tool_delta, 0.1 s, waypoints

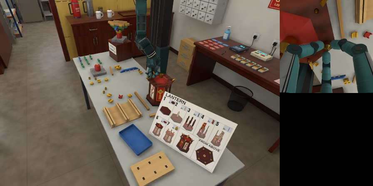R 101 669 1041, -3 100 0, -96 -3 29, 18, tips 0 -15 151, 16 9 152, -16 9 152. Base. Camera 896, 1 62 78, 100 -2 0

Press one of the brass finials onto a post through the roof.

R503510478501500500529t500482501i514508501m486508501 B500500499
